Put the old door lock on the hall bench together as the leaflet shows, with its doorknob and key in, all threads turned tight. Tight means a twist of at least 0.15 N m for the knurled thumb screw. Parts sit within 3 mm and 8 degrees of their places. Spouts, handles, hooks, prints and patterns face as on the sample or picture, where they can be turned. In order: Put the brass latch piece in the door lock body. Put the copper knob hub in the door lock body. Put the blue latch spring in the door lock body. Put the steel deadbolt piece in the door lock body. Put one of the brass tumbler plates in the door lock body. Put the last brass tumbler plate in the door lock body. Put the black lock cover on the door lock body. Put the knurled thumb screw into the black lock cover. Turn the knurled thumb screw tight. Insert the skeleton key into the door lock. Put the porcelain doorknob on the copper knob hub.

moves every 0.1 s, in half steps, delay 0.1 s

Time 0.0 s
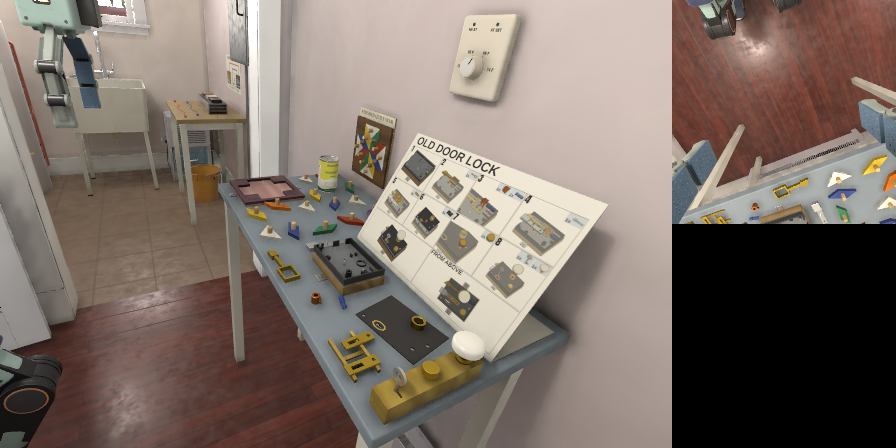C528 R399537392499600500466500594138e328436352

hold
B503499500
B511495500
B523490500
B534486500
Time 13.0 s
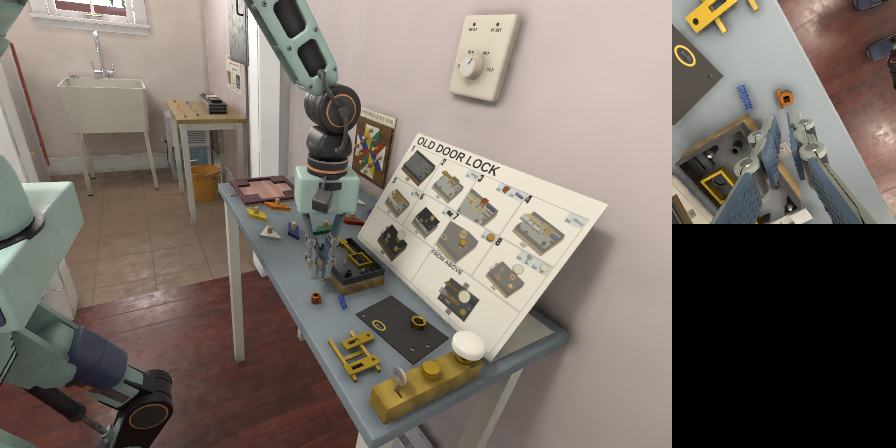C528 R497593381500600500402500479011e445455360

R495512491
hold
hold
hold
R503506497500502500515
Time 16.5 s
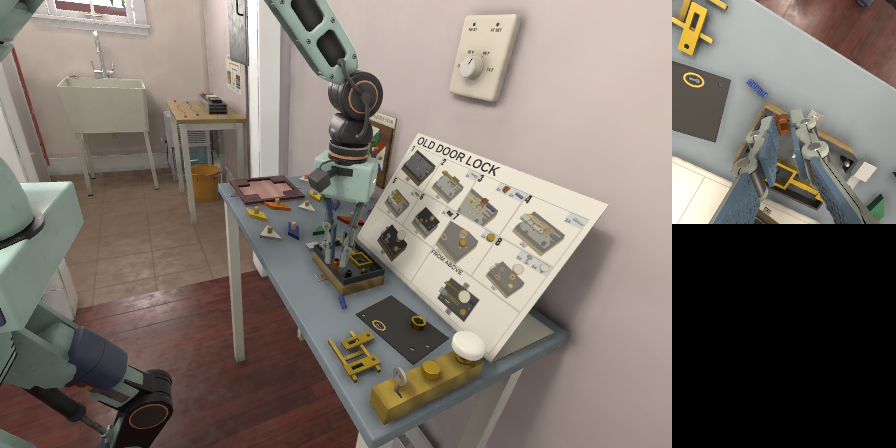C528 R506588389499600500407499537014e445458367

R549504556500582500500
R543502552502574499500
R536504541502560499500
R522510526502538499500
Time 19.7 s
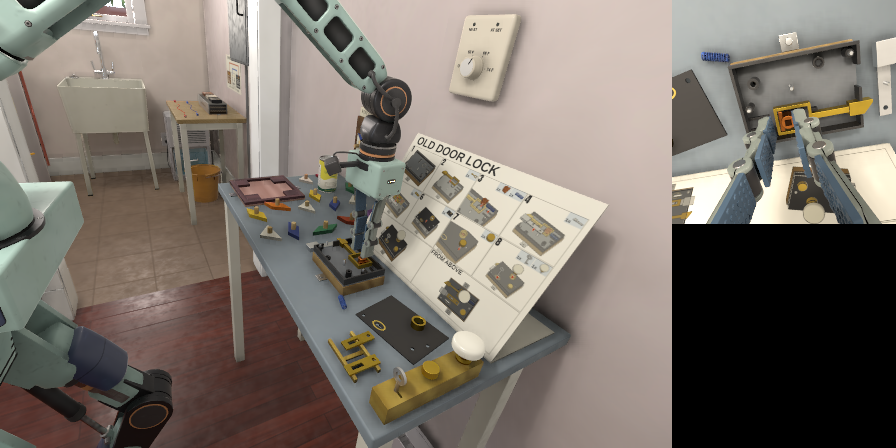C528 R518590401499600502442498582021e451468378

R479502455516426497500
R479500455516424497500
R479500455516424494500
R480502456517424493500
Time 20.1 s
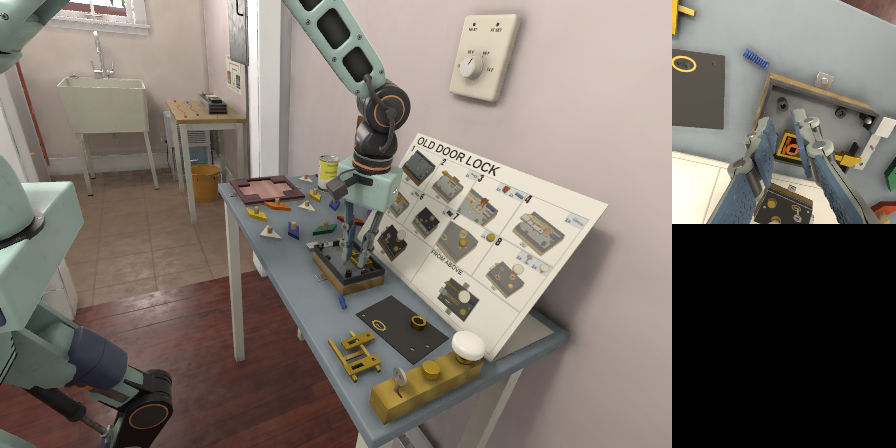C528 R513590391497599513408492539021e452463362

R481504460516430491500
R485506465515442490500
R489510475510460494500
R494512487506478498500
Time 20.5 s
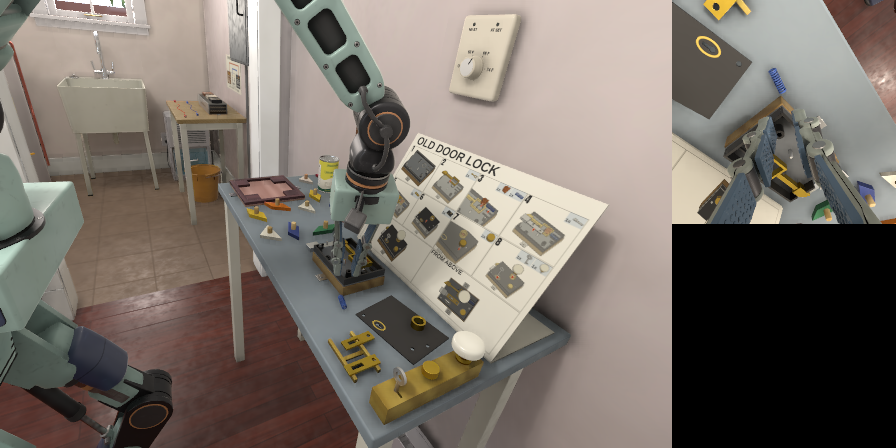C528 R509591383495597523401497488021e453461346

R497508497502490499500
R499502498
hold
R500500500500500500500
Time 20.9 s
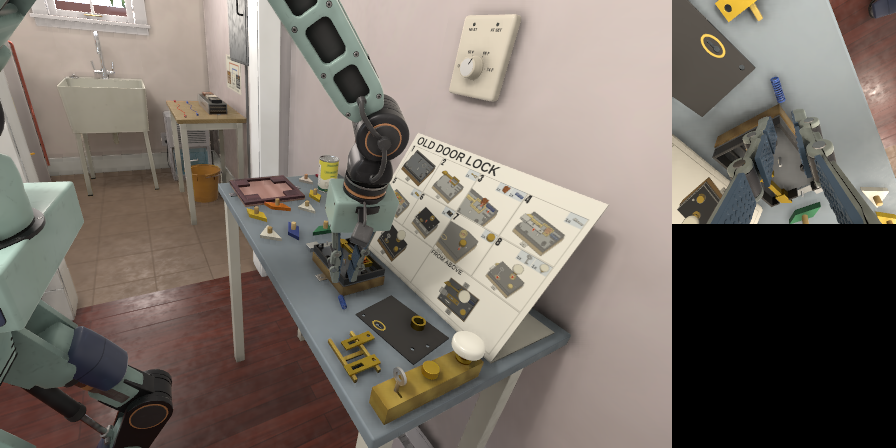C528 R508593381494597525403499478021e454462343

R500502500
R502510493500498500500e507506502
R502522487e513512499
R502534490501498502500e519520497
R502540496
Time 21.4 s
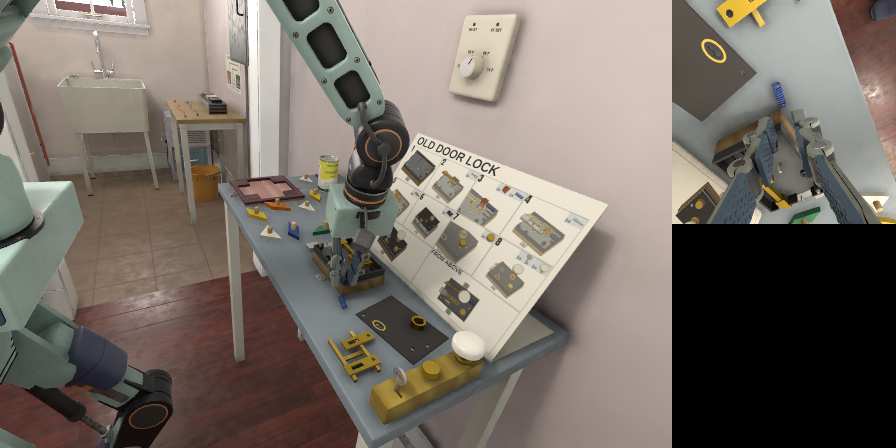C528 R508595380493597525403499477021e456463342

R502538499
R500530500
R498516501
hold
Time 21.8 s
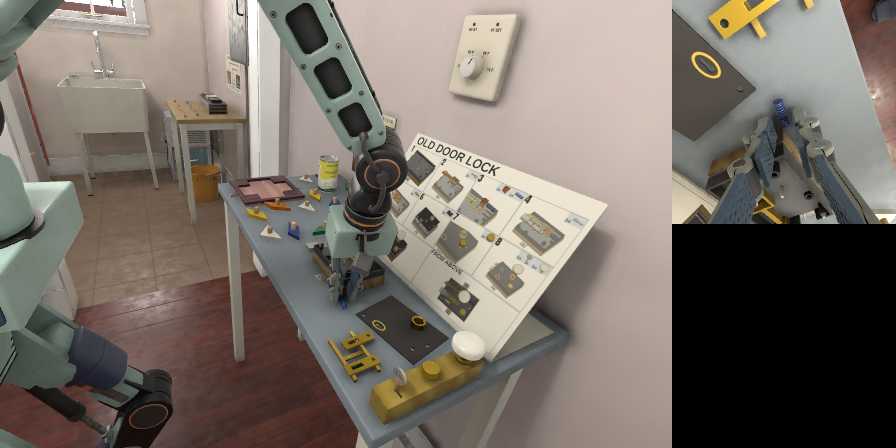C528 R509603379493596525403499476021e460468342

R500500500
hold
R500500500500500500479
hold
hold
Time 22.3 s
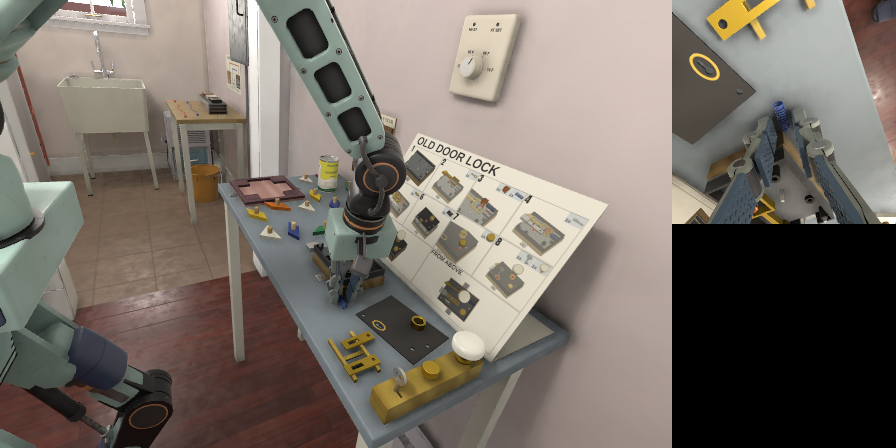C528 R509604379493597525403499476021e460469342

hold
hold
hold
hold
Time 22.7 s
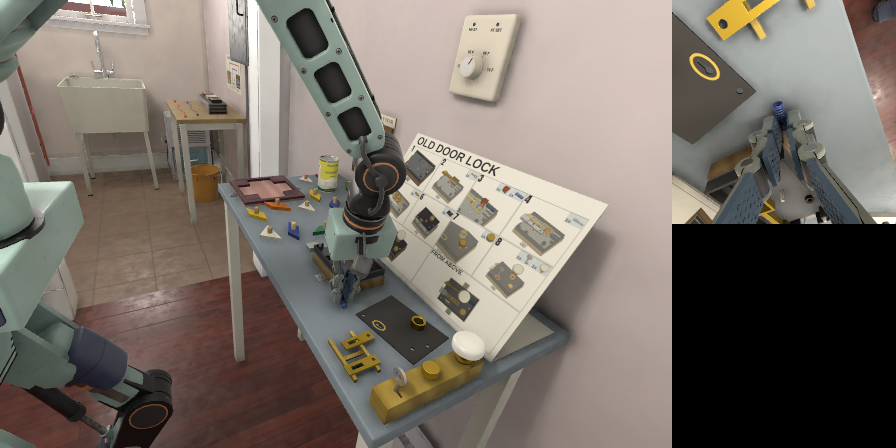C528 R509604379493597525403499476010e460469342

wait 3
R497500500
hold
R498500501
hold
hold
R498482501
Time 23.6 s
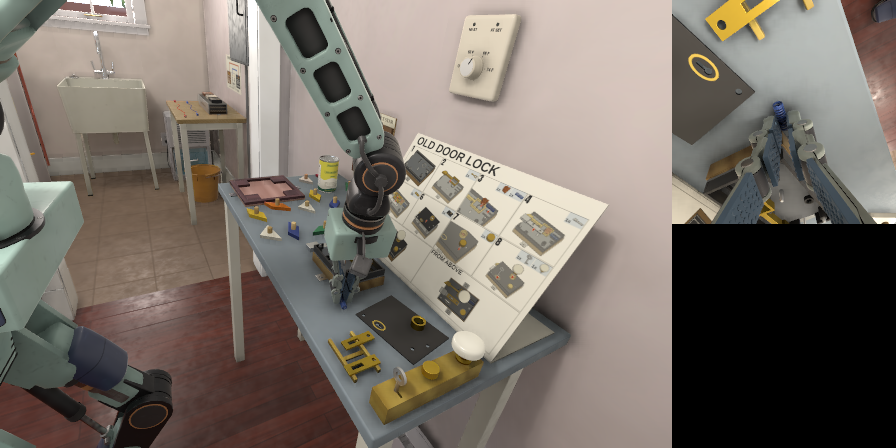C528 R508604379493597525403499476009e460468342

R498462501
R498444501
R500438500
R503452500
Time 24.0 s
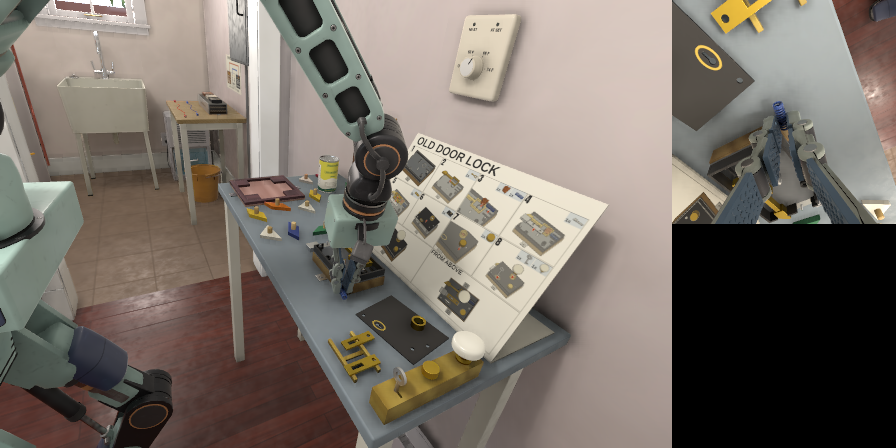C528 R508596379493597525403499476009e456464342

R505472506500498500500
R514492519500494500500
R523502533500488500500
R536506551500480500500
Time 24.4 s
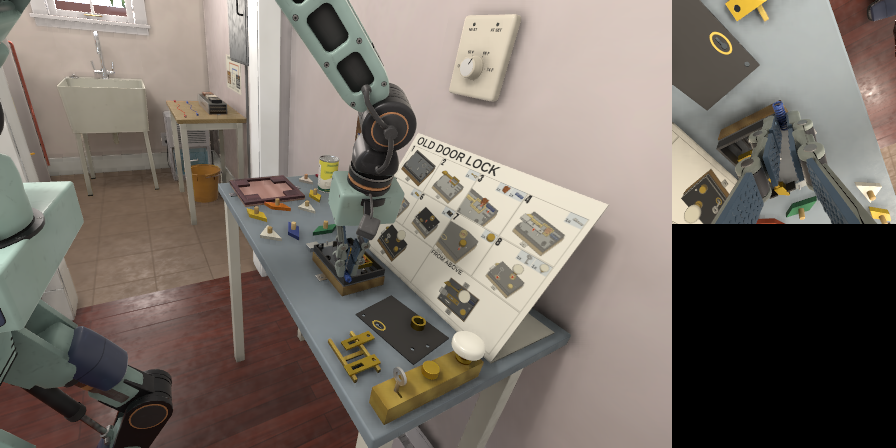C528 R509589380493597525403499475009e454462343

R545506564500474500500
R543506561500476500500
R534506550502482499500
R522510531502488499500
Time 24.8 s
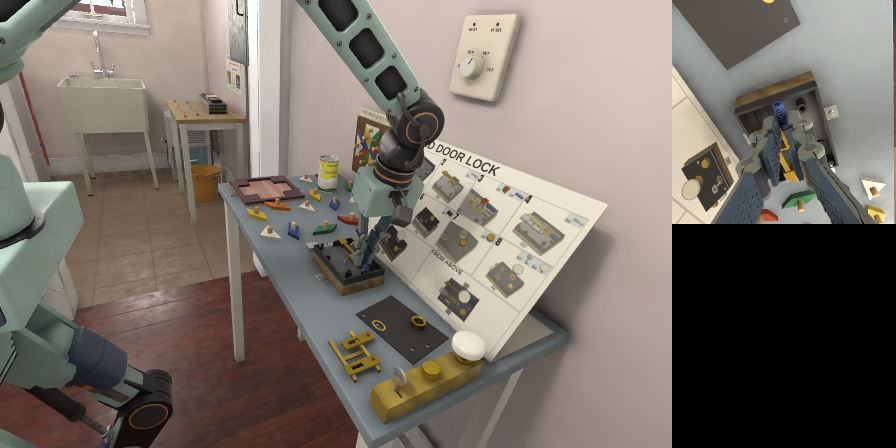C528 R518591394487596523409498458009e462471349

R513514515
R504510505
hold
R500500500
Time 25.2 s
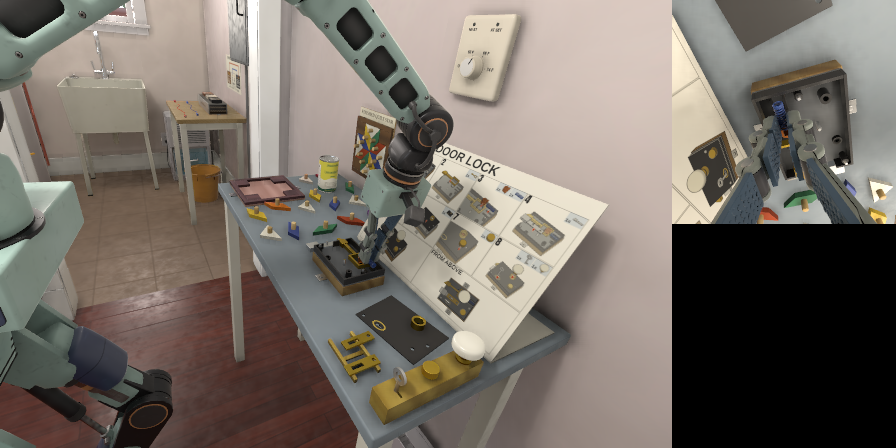C528 R522593398486596523412499453009e465476352

hold
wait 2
R500502500500498500500
R500504503
R500506503
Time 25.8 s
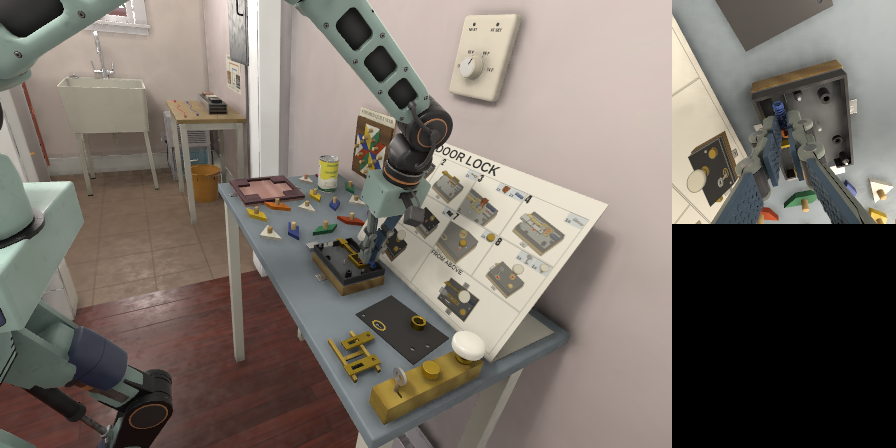C528 R522593398486596523412499452009e465476352

R500508500
R502506496
R502504496
R502510499
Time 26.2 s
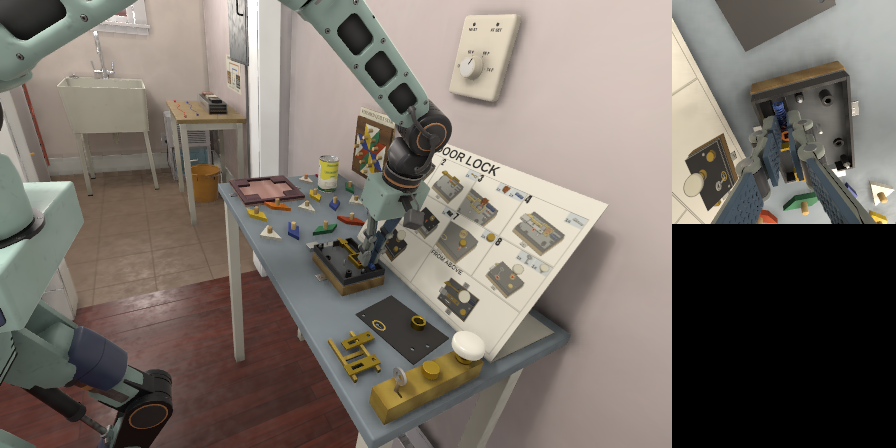C528 R522595398486596523412499452009e465477352

R501516502
R500514500
hold
hold
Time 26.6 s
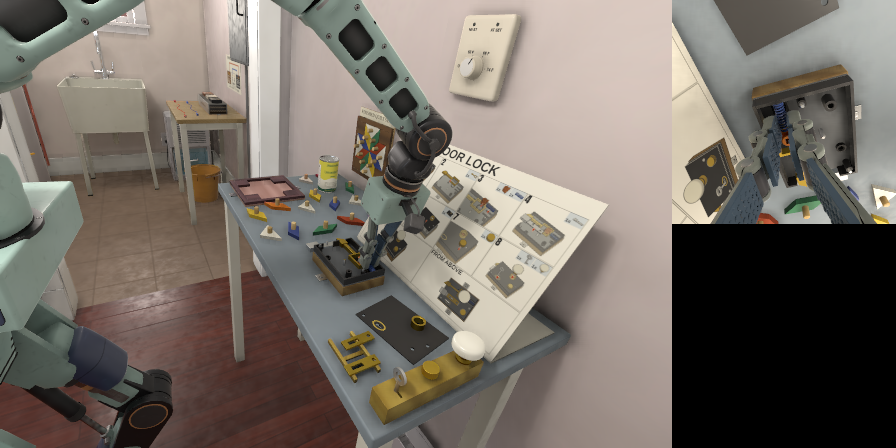C528 R522596398486596523412499452009e466478352

R498514501
R498518501
hold
hold
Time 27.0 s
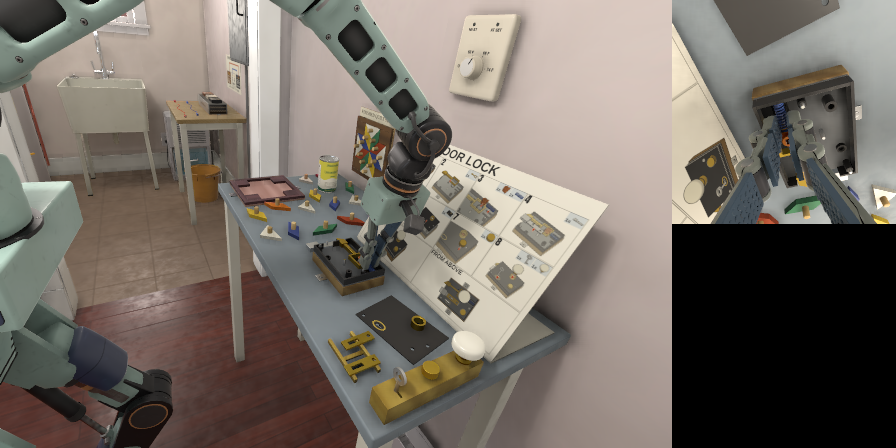C528 R522596398487596523412499452009e466478352

R498512501
R498508501
hold
hold
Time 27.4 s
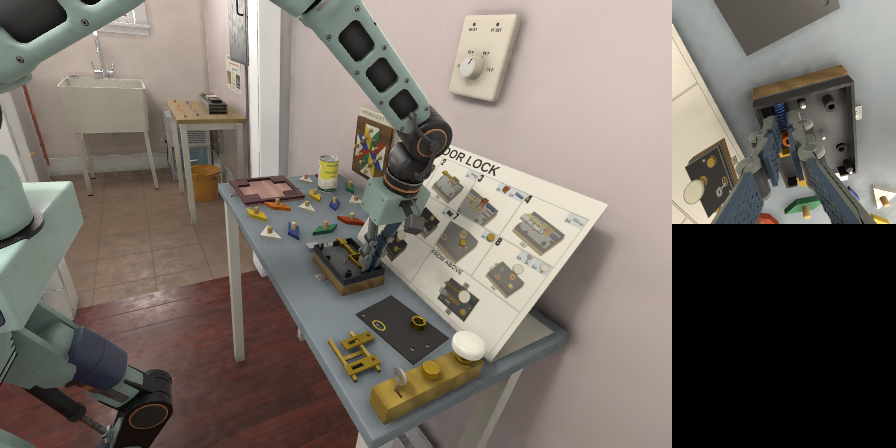C528 R522596398486596523412499452009e466478352

R498504501500500500510
R498500501500500500504
hold
hold
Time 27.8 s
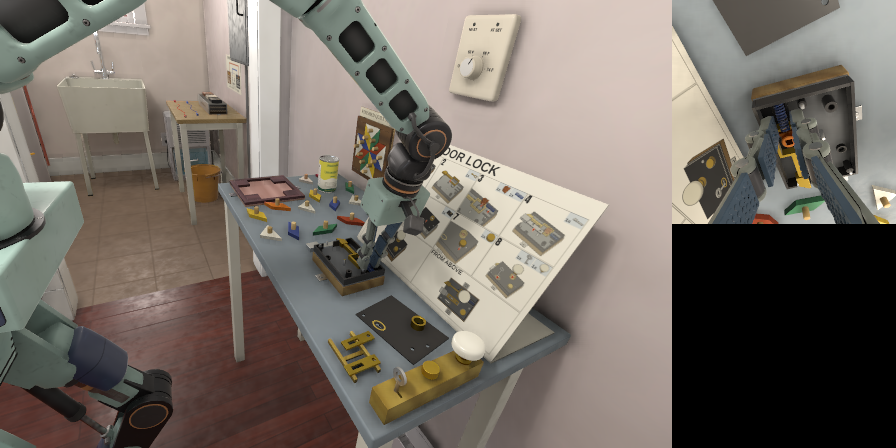C528 R522597398486596523412499452018e466478352

hold
hold
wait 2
R500496500495500497500
R500490497486500493500
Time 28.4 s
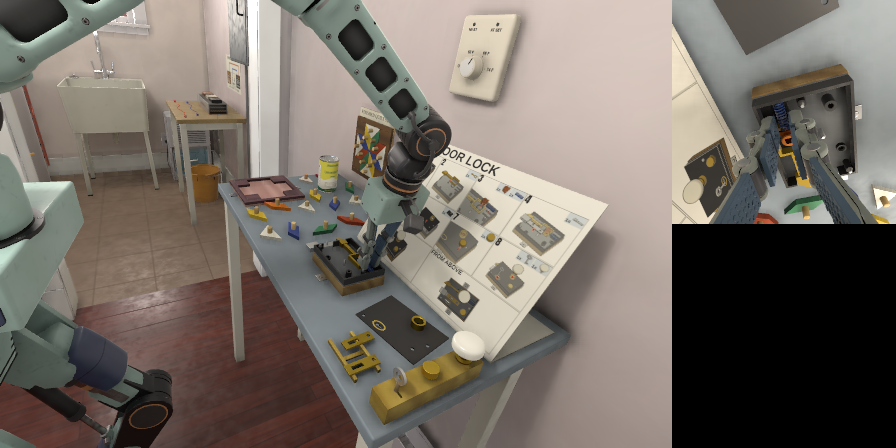C528 R522596398486596523412499452014e466477352

R500488497477500489500
R502492499473500484500
R500494500476500484500
R500496497481500490500
